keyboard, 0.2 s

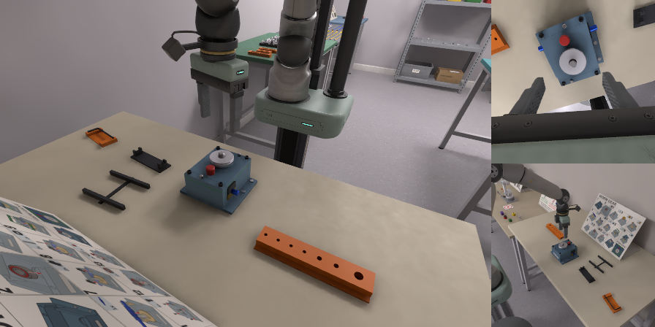R -46 237 485, 0 100 0, -73 0 68, 80. Base. Camera 421, 2 59 81, 100 -4 0

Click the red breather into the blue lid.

> d2 r6 w5
